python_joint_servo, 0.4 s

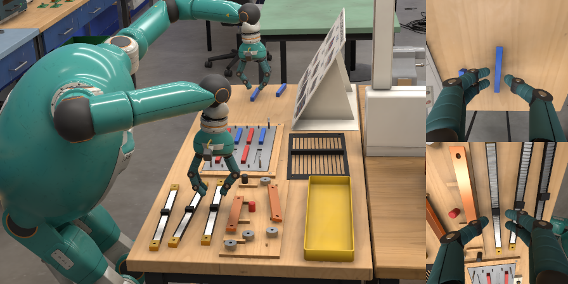R joints 118 107 -82 114 -71 92 37, 417 -394 61, -7 1 -100, -100 6 7, 28, tips 0 -24 145, 12 22 147, -12 22 147. L joints 109 100 -76 104 -77 86 -161, 490 405 41, 5 -1 -100, -98 18 -5, 24, tips 0 21 145, 12 -20 146, -12 -20 147. Torso joints 363. Base. Camera 575 -1830 779, -10 92 -39, 100 8 -6
right.servo_j([2.059, 1.861, -1.439, 1.984, -1.239, 1.609, 0.639])
right.gripper.move(0.028)
right.move_thumb(0.000, -0.024, 0.145)
right.move_index(0.012, 0.022, 0.147)
right.move_middle(-0.012, 0.022, 0.147)
left.servo_j([1.903, 1.741, -1.330, 1.808, -1.349, 1.495, -2.803])
left.gripper.move(0.024)
left.move_thumb(0.000, 0.021, 0.145)
left.move_index(0.012, -0.020, 0.146)
left.move_middle(-0.012, -0.020, 0.147)
torso.move(0.363)
base.move(0.000, 0.000, 0.000)

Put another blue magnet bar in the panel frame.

right.gripper.move(0.029)
left.servo_j([1.864, 1.737, -1.342, 1.820, -1.368, 1.443, -2.799])
left.gripper.move(0.025)
left.move_thumb(0.000, 0.021, 0.146)
left.move_index(0.012, -0.021, 0.146)
left.move_middle(-0.012, -0.021, 0.147)
